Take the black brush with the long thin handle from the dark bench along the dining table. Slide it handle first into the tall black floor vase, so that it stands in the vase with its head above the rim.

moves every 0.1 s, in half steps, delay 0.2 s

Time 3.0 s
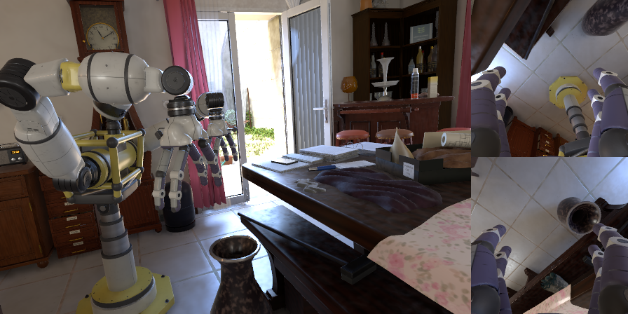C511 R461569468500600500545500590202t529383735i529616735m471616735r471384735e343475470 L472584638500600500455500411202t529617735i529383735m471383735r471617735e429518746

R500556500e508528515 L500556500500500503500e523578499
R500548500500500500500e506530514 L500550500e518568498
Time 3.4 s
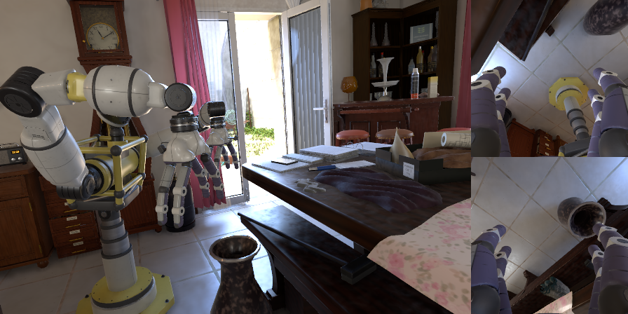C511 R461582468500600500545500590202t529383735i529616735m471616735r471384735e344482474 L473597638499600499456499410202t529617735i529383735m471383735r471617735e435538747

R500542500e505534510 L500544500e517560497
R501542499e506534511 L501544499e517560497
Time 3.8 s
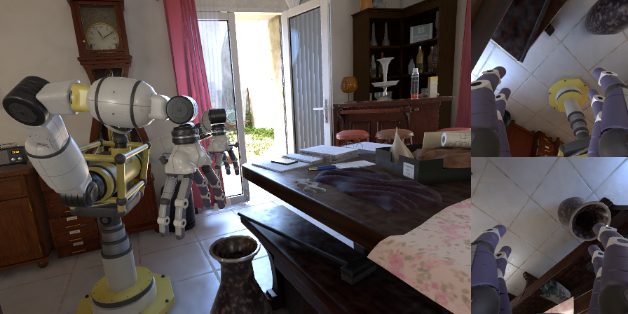C511 R461591468500600500545500590202t529383735i529616735m471616735r471384735e345490476 L473606638499600499456499410202t529617735i529383735m471383735r471617735e438551747

R497538500e502530513 L499538499e517560497
R499530501e502530516 L497530500501500499500e517556494
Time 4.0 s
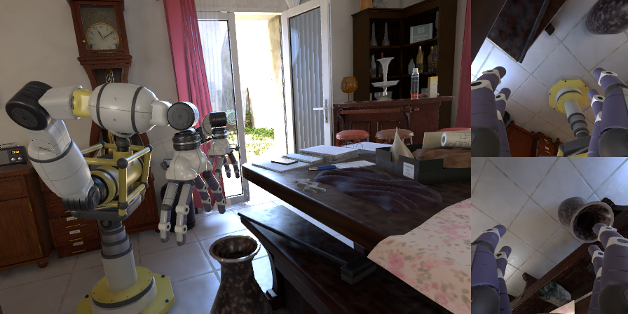C511 R461595468500600500545500590202t529383735i529616735m471616735r471384735e345493478 L473610638499600499456499410202t529617735i529383735m471383735r471617735e440557747

R497516500e499522518 L497518500e514544494
Re498506514 L500502500e507522493
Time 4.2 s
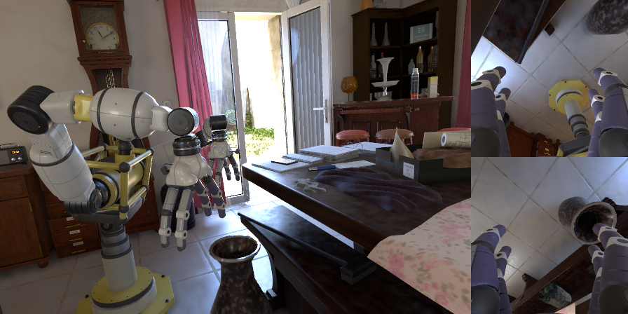C511 R461599468500600500545500589202t529383735i529616735m471616735r471384735e345496479 L472614638500600499456499410202t529617735i529383735m471383735r471617735e442563747

hold
R500498500
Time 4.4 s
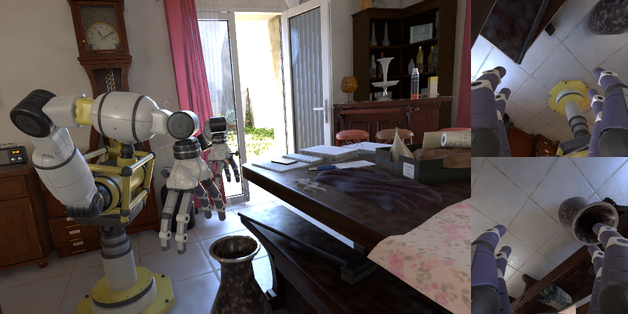C511 R461599468500600500544500590202t529383735i529616735m471616735r471384735e344497481 L472614638500600500456500410202t529617735i529383735m471383735r471617735e443566747

L500508500
hold
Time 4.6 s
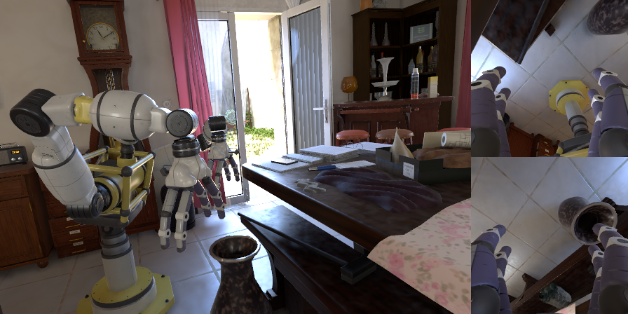C511 R460598468500600500545500590202t529383735i529616735m471616735r471384735e344497481 L472613638500600500456500410202t529617735i529383735m471383735r471617735e442566746

R503502500t500509500i500491500m500491500r500509500
R510508501501502499500t500512500i500488500m500488500r500512500e505512486
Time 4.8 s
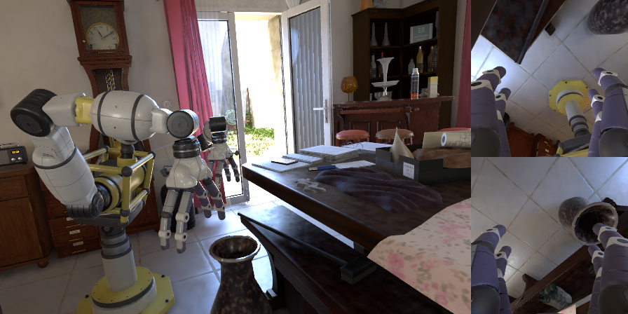C511 R460599468500600500545500590202t529383735i529616735m471616735r471384735e345497481 L472614638500600500456500410202t529617735i529383735m471383735r471617735e442566746

R524518504504502498500t500511500i500489500m500489500r500511500e512528467
R538526506506504497500t500507499i500490499m500490499r500511499e523546447
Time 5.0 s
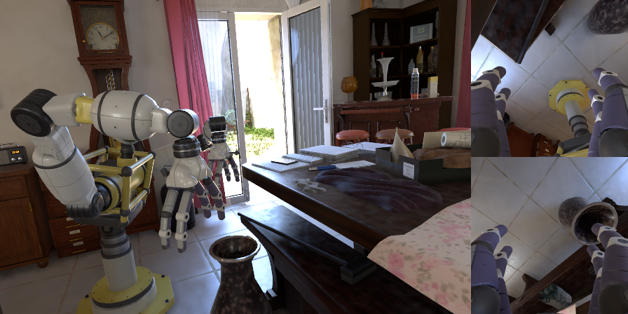C511 R461599469500600500545500589190t529392735i529607735m471607735r471392735e345498480 L472614638500600500456500410202t529617735i529383735m471383735r471617735e442566746

R553532511507504496500t500505500i500489500m500489500r500511500e532566431
R565544512511506494500t500506500i500489500m500489500r500511500e543584422
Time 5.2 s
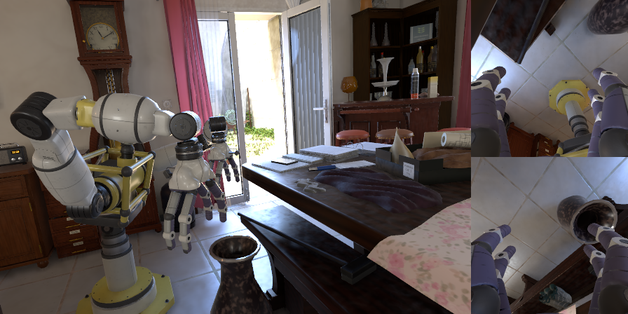C511 R465601469501600502546498589178t529398735i529601735m471601735r471399735e348502475 L472614638500600500456500410202t529617735i529383735m471383735r471617735e442566746

R578554513514508494500t500507500i500488500m500488500r500512500e552586431
R588558514517510491500t500508500i500489500m500489500r500511500e561570453
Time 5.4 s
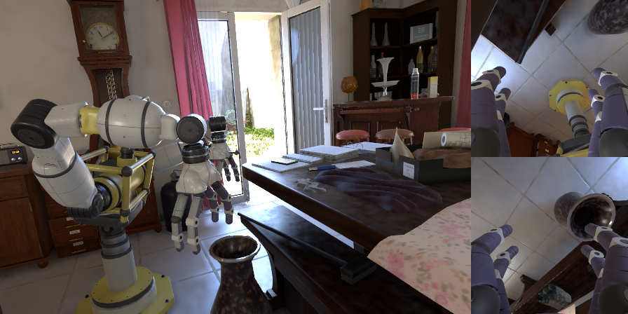C511 R472605471502600505548494588167t529401735i529594735m471594735r471406735e352510468 L472614638500600500456500410202t529617735i529383735m471383735r471617735e443566746

R591558517515508490500t500508500i500489500m500489500r500511500e562550478
R594558520515510490500t500508500i500488500m500488500r500512500
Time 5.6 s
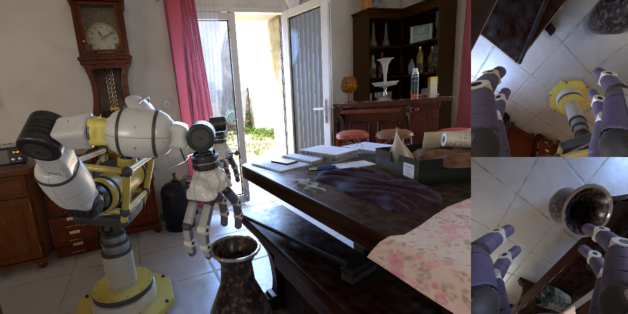C511 R479610472504600509550490586157t529405735i529588735m471588735r471412735e356515464 L472614638500600500456500410202t529617735i529383735m471383735r471617735e442566746

R594562520515510487500t500509500i500488500m500488500r500512500
R593560521515510487500t500509500i500488500m500488500r500512500
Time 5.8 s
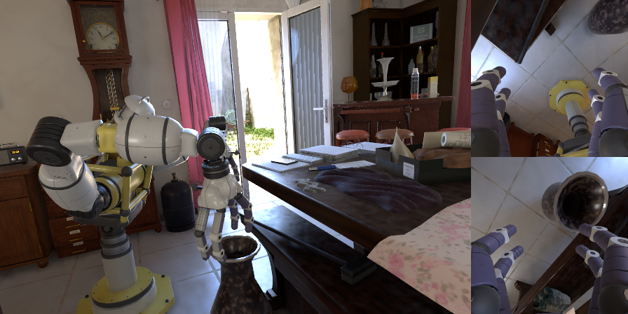C511 R488616474506599514552484584145t529411735i529581735m471581735r471419735e363520463 L472614638500600500456500410202t529617735i529383735m471383735r471617735e442566746

R591558523515510487500t500510500i500488500m500488500r500512500
R590560524514512488500t500510500i500495500m500495500r500505500
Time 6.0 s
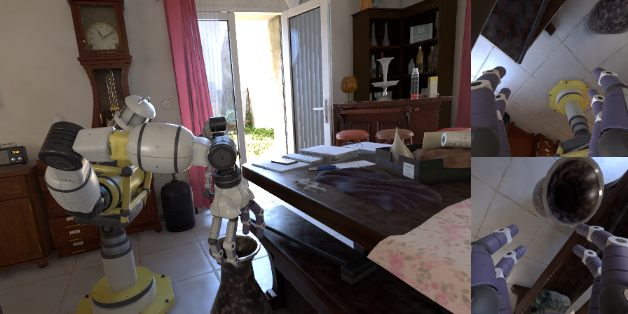C511 R501624477511597521556477580128t529418735i529571735m471571735r471429735e375526463 L472614638500600500456500410202t529617735i529383735m471383735r471617735e442566746

R590560527515512487500t500510500i500495500m500495500r500505500
R591558531514512485500t500510500e548550496
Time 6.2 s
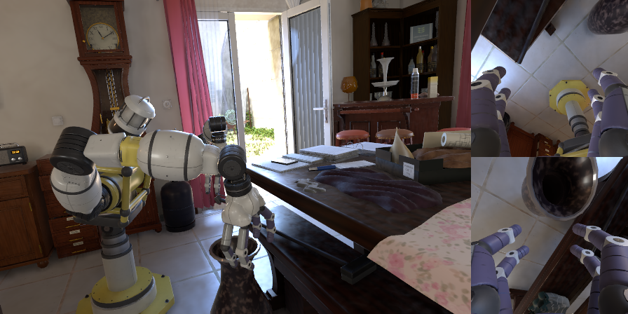C511 R510630480513596525558472576115t529425735i529566735m471566735r471435735e382531464 L472614638500600500456500410202t529617735i529383735m471383735r471617735e442566746

R589558534514512485500t500501500i500497500m500497500r500503500
R586558540515514484500t500509499i500483498m500483498r500517498
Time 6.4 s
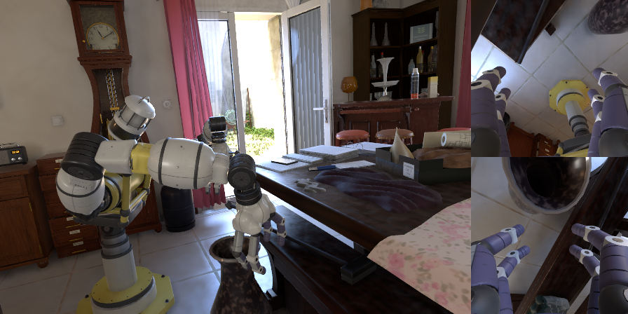C511 R517634483517594529559467573109t529430735i529565735m471565735r471436735e386533464 L472614638500600500456500410202t529617735i529383735m471383735r471617735e442566746

R585558544515514484500t500501500i500499500m500499500r500501500
R582556550515516484500t500512499i500488499m500488499r500512499
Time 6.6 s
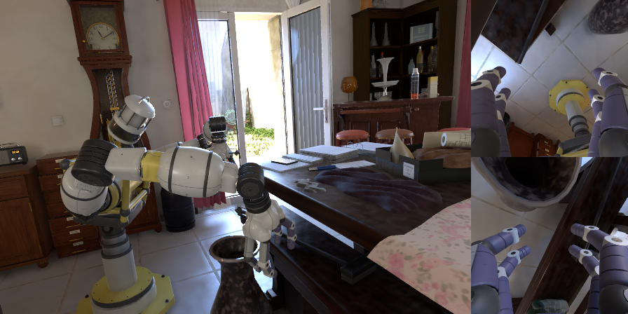C511 R529642488522591534562460568100t529433734i529559734m471559734r471441734e394541465 L472614638500600500456500410202t529617735i529383735m471383735r471617735e442566746

R578552560515518481500t500501501i500508501m500508501r500492501
R571548567515520478500
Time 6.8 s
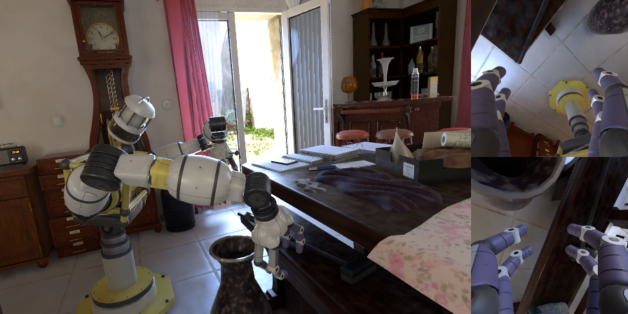C511 R538648493528588538563454562092t529438734i529556734m471556734r471445734e400546467 L472614638500600500456500410202t529617735i529383735m471383735r471617735e442566746

R564542575512520476500t500497500
R553536581511522474500e500512492
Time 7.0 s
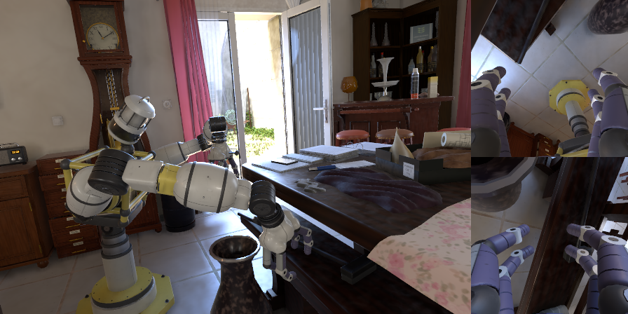C511 R546653500535585540564447555095t529439735i529559735m471559735r471441735e402549467 L472614638500600500456500410202t529617735i529383735m471383735r471617735e442566746

R542526578509520476500
R533520570506516479500
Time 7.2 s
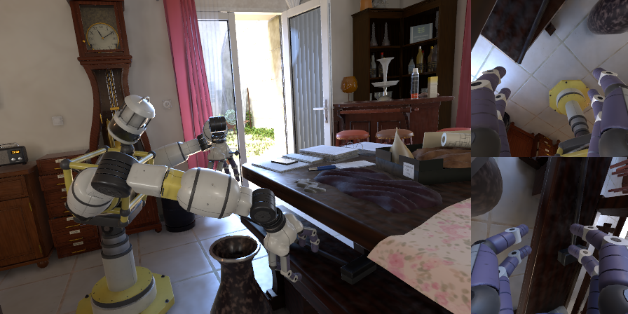C511 R552657508544580540564440548098t529438734i529562735m471562735r471438735e403550468 L472614638500600500456500410202t529617735i529383735m471383735r471617735e442566746

R527512553504510484500
R521508536503506491500
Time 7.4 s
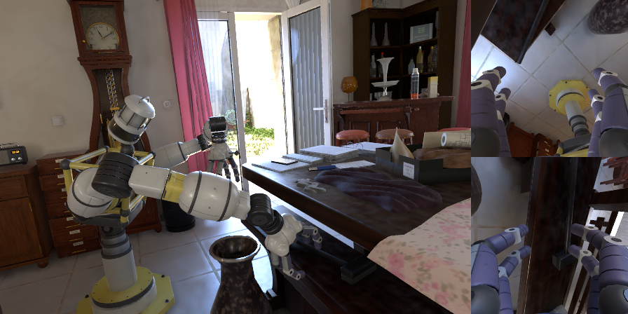C511 R556659516553576539562435543098t529438734i529562735m471562735r471438735e404550468 L472614638500600500456500410202t529617735i529383735m471383735r471617735e442566746

R513506521501502496500
R506504511
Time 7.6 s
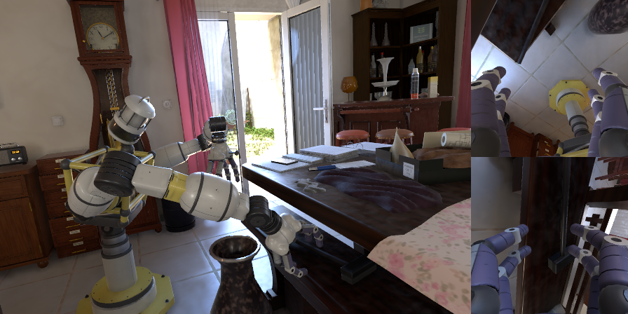C511 R559659520556574538561432541098t529438734i529562735m471562735r471438735e405550470 L472614638500600500456500410202t529617735i529383735m471383735r471617735e442566746

hold
R500500500501500499500
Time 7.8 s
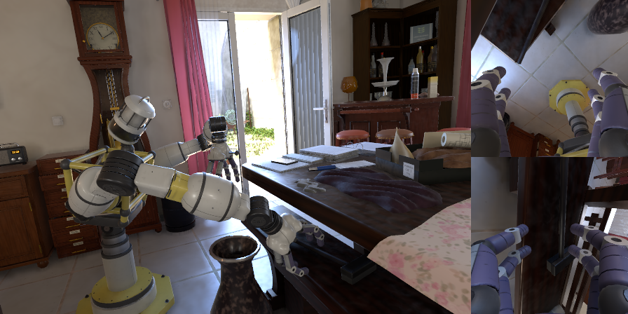C511 R560660521557573538561432541098t529438734i529562735m471562735r471438735e406550471 L472614638500600500456500410202t529617735i529383735m471383735r471617735e442566746

hold
hold
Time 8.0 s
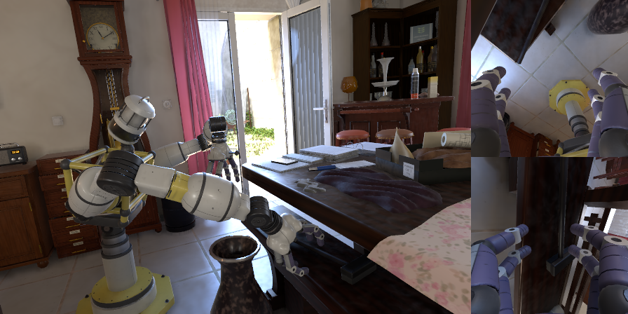C511 R560660521557573538561432541098t529438734i529562735m471562735r471438735e406550470 L472614638500600500456500410202t529617735i529383735m471383735r471617735e442566746

R514504511t500509500i500490500m500490500r500510500
R533512523t500512500i500488500m500488500r500512500
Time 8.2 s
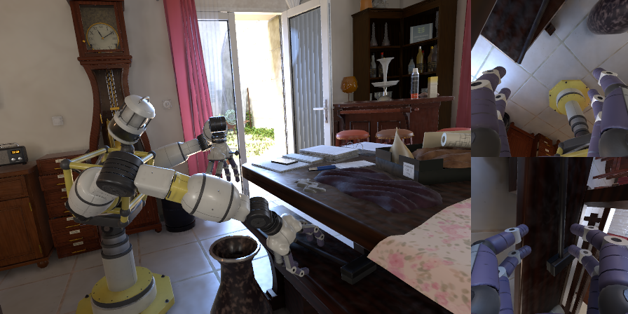C511 R560660521557573538561431540098t529438734i529562735m471562735r471438735e406550470 L472614638500600500456500410202t529617735i529383735m471383735r471617735e442566746

R555520538t500512501i500488500m500488500r500512500
R566524546t500512501i500488500m500488500r500512500
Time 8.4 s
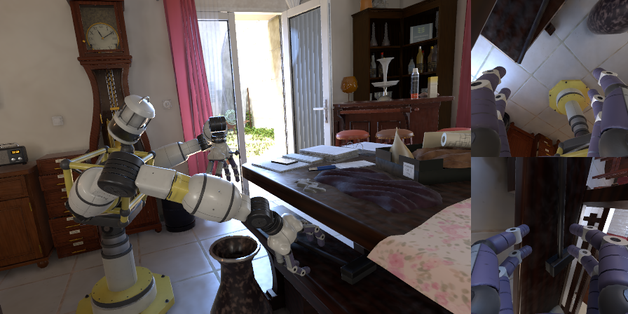C511 R563661523557573539561431540083t529446734i529555735m471555735r471446735e409552472 L472614638500600500456500410202t529617735i529383735m471383735r471617735e442566746

R563524543t500512500i500487500m500487500r500513500
R553524537t500513500i500487500m500487500r500513500
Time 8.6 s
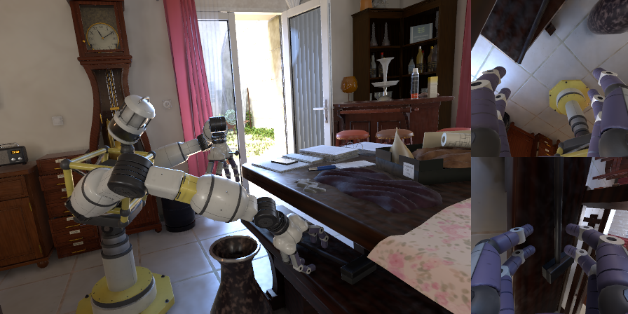C511 R570663528556573539561432540069t529453735i529548735m471548735r471452735e415555478 L472614638500600500456500410202t529617735i529383735m471383735r471617735e442566746

R537522524t500513500i500487500m500487500r500513500
R523518516t500513500i500487500m500487500r500513500
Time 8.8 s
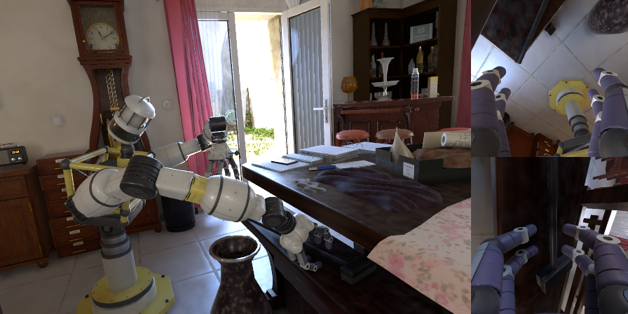C511 R574665531556573539561432540056t529460735i529541735m471541735r471459735e419557481 L472614638500600500456500410202t529617735i529383735m471383735r471617735e442566746

R513514507t500513500i500487500m500487500r500512500
R507512504t500513500i500487500m500487500r500512500
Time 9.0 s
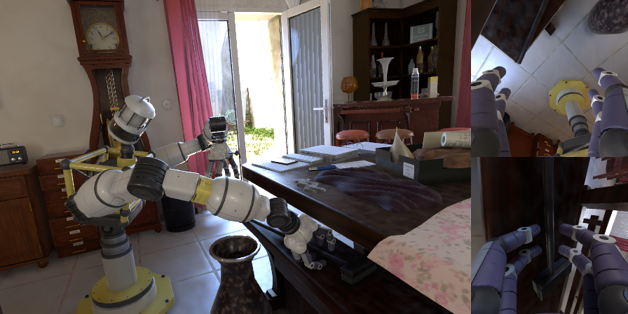C511 R578667534556573538561432540035t529471735i529531735m471531735r471470735e423560485 L472614638500600500456500410202t529617735i529383735m471383735r471617735e442566746

Rt500506499i500488499m500488499r500510500
R501504501t500500499i500498499m500498499r500499500
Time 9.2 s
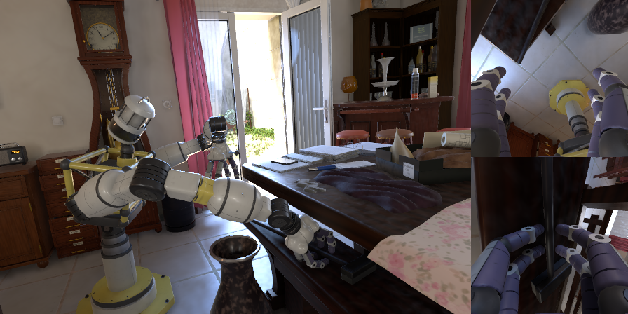C511 R579668534556573538561432540022t529477735i529525735m471525735r471477734e424561486 L472614638500600500456500410202t529617735i529383735m471383735r471617735e442566746

Rt500512495i500485493m500484493r500513494
Rt500522491i500471487m500470486r500527487
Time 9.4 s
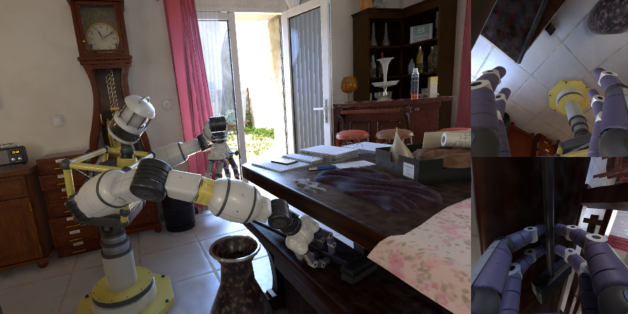C511 R579669534557573538561431540018t529479735i529522736m471523736r471480735e424561486 L472614638500600500456500410202t529617735i529383735m471383735r471617735e442566746

Rt500530486i500460480m500458479r500539480
Ri500459480
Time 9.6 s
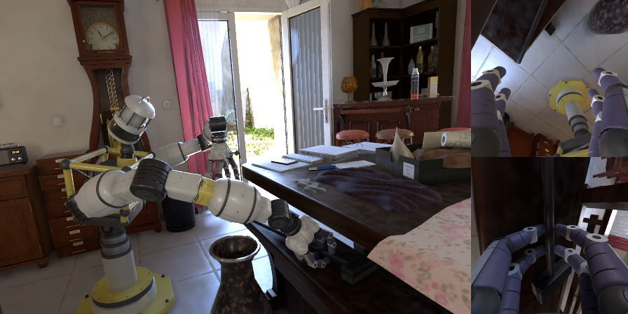C511 R579669534557573538561431540015t529481734i529521734m471522735r471482734e424561486 L472614638500600500456500410202t529617735i529383735m471383735r471617735e442566746

Rm500458479
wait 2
R491498495e490498488
R484494488e482492481
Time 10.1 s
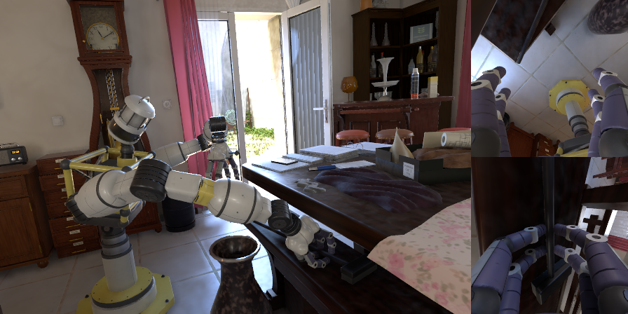C511 R579669534557573538560431540014t529481734i529521734m471522735r471482733e424561486 L472614638500600500456500410202t529617735i529383735m471383735r471617735e442566746

R474486478501502499500e475482474
R468478473e467476468
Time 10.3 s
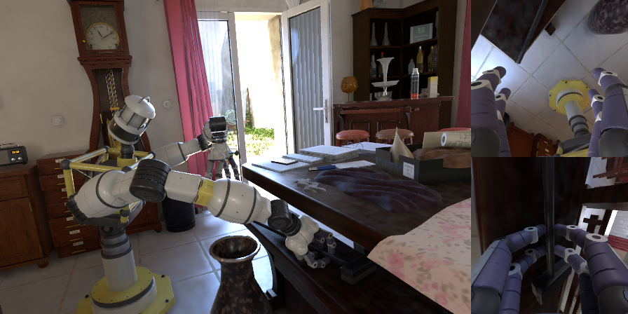C511 R579669534557573538561431540014t529482734i529521734m471522735r471482733e424561485 L472614638500600500456500410202t529617735i529383735m471383735r471617735e442566746

R464474466501502501500e461478463
R461470460501502501500e461476463
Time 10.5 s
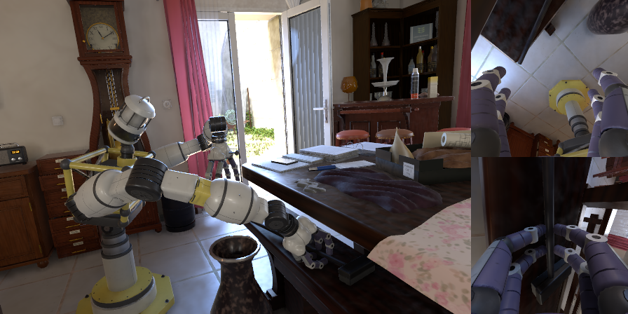C511 R575667530558572537560431540014t530481734i529521734m471522735r471482733e420558481 L472614638500600500456500410202t529617735i529383735m471383735r471617735e443566746

R456466450501504501500
R449462441503504503500 L500500500
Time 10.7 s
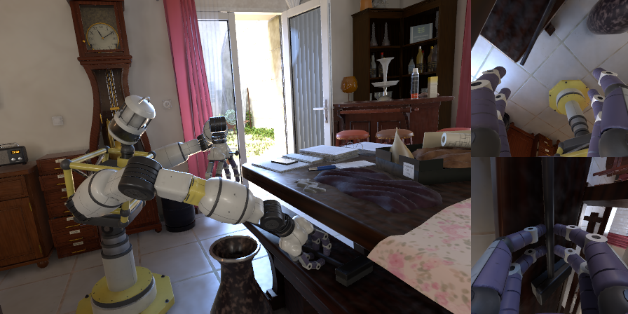C511 R571665526558572537561431539014t530481734i529521735m471522735r471482733e416556478 L472614638500600500456500410202t529617735i529383735m471383735r471617735e442566746

R446460429503506503500
R444458422502508504500
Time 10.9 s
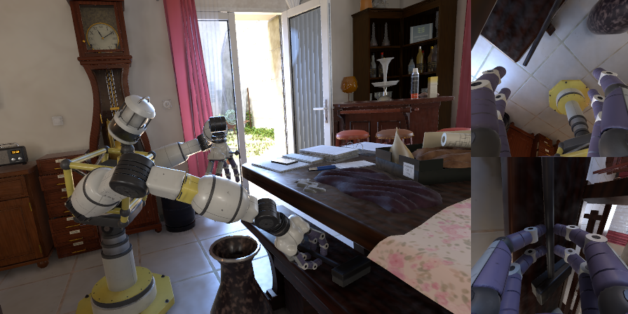C511 R567662522559572536562431538014t529481734i529521735m471522735r471482733e413554476 L472614638500600500456500410202t529617735i529383735m471383735r471617735e442566746

R444454420500508503500
R443448418500510503500e430464461
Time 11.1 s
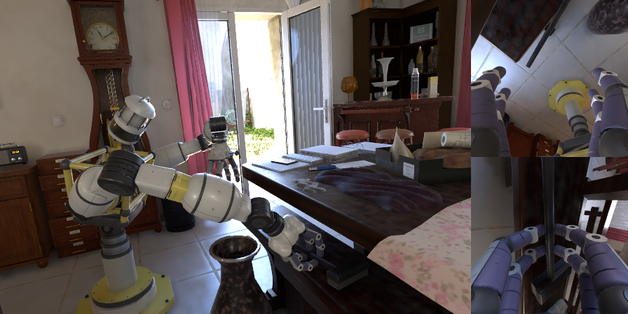C511 R560658512560573534563431535014t529481734i529521735m471522735r471482733e403548469 L472614638500600500456500410202t529617735i529383735m471383735r471617735e443566746

R443440418500510500500e424460464
R446436424499510499500e427454475
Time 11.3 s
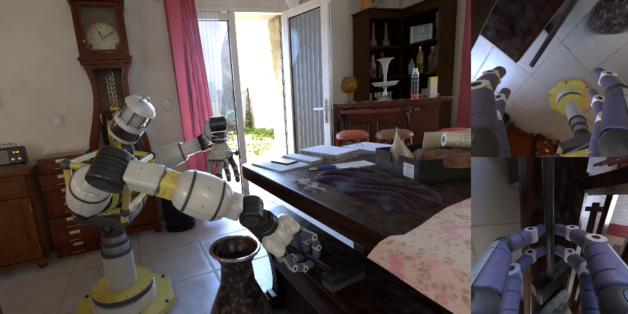C511 R554653504561573532565431533014t529481734i529520735m471522735r471482733e396543465 L472614638500600500456500410202t529617735i529383735m471383735r471617735e442566746

R449428432494510497500e429448485
R450422439493510496500e429442494
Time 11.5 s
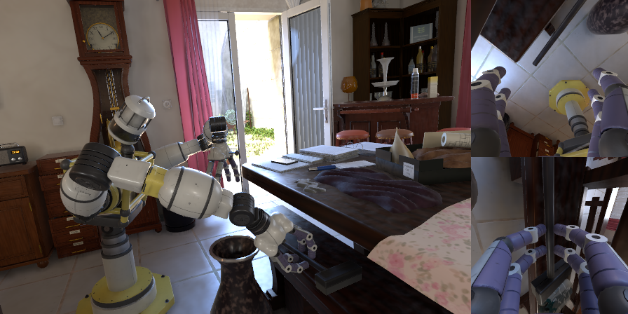C511 R548646495563572529565431531014t529481734i529521735m471522735r471482733e387539462 L472614638500600500456500410202t529617735i529383735m471383735r471617735e443566746

R450412448491508495500e428436503
R451406453491506495500e427434511
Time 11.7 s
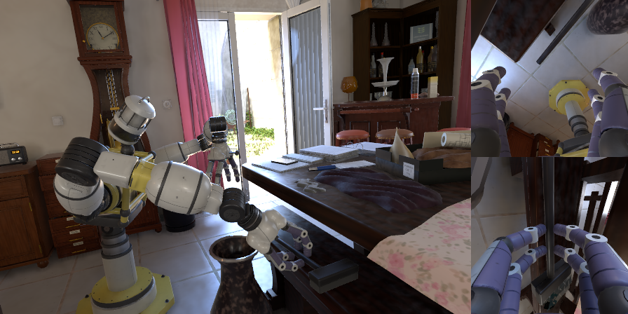C511 R544641490565572526565430531014t529481734i529521735m471522735r471482733e383536461 L472614638500600500456500410202t529617735i529383735m471383735r471617735e443566746

R454400462490506493500e428432518
R458398469488506489500
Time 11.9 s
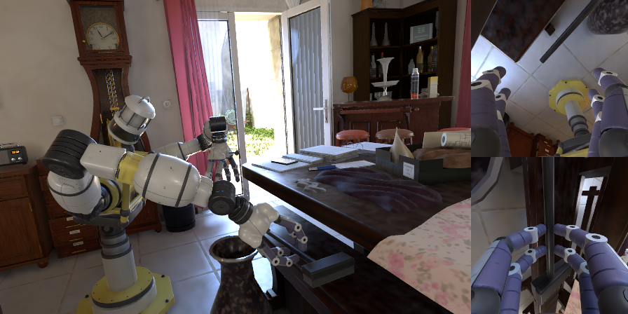C511 R538630483568570521563429531014t529481734i529521735m471522735r471482733e371526461 L472614638500600500456499410202t529617735i529383735m471383735r471617735e443567746

R461394477487504488500
R463394481486502489500
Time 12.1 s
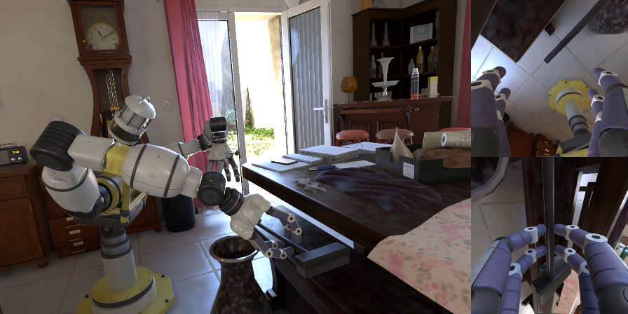C511 R533619480571568517561428533014t529481734i529521735m471522735r471482733e363519463 L472614638500600500456500410202t529617735i529383735m471383735r471617735e442566746

R464390485486500489500
R467386491485500486500
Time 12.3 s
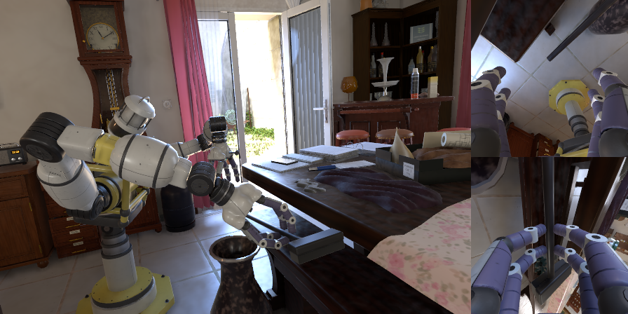C511 R530609477574566513558427536014t529481734i529521735m471521735r471482733e356513466 L472614638500600500456500410202t529617735i529383735m471383735r471617735e443566746

R470388497485498486500e436458527
R472390501484496485500e437466523
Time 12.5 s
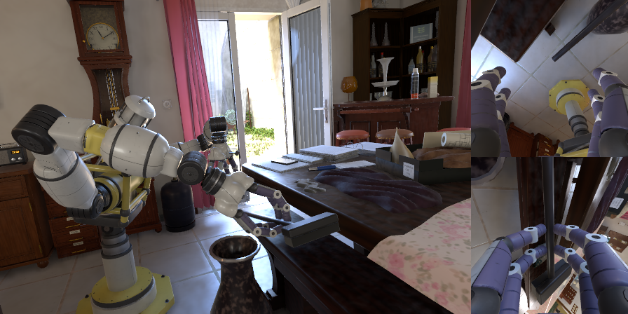C511 R526597476578562509554426540014t529481734i529521735m471521735r471482733e349507470 L472614638500600500456500410202t529617735i529383735m471383735r471617735e443566746

R472390504484496485500e437468523
R472386509483494484500
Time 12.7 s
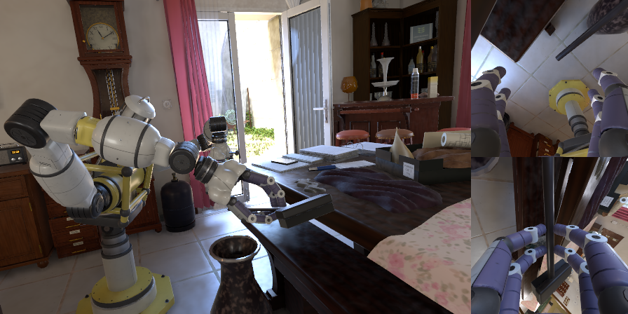C511 R523586476581559507550426545014t530481734i529521735m471521735r471482733e342503472 L472614638500600500456500410202t529617735i529383735m471383735r471617735e443566746

R473390511484494485500
R473392511485492483500
